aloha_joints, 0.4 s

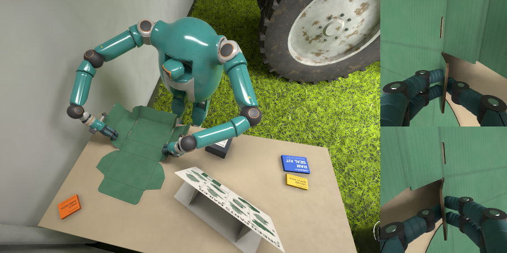R joints 74 52 -79 60 125 -69 -87, 533 -212 55, -13 52 -85, -9 85 53, 0, tips 0 -7 142, 12 7 144, -12 8 144. L joints 59 52 -59 90 94 -60 -41, 483 116 55, 2 -53 -85, -16 83 -53, 0, tips 0 7 145, 12 -7 146, -12 -7 146. Torso joints 483. Base. Camera 787 402 898, -50 -25 -83, -44 90 0
[1.033, 0.915, -1.026, 1.574, 1.648, -1.048, -0.718, 0.00, 0.000, 0.007, 0.145, 0.012, -0.007, 0.146, -0.012, -0.007, 0.146, 1.291, 0.912, -1.382, 1.047, 2.182, -1.204, -1.514, 0.00, 0.000, -0.007, 0.142, 0.012, 0.007, 0.144, -0.012, 0.008, 0.144, 0.483, 0.000, 0.000, 0.000]

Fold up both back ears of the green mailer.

[1.272, 0.755, -1.175, 1.431, 1.548, -1.257, -0.582, 0.00, 0.000, -0.016, 0.131, 0.012, 0.010, 0.137, -0.012, 0.012, 0.136, 1.456, 0.879, -1.532, 1.223, 1.950, -1.149, -1.151, 0.00, 0.000, 0.010, 0.133, 0.012, -0.006, 0.138, -0.012, -0.007, 0.137, 0.483, 0.000, 0.000, 0.000]
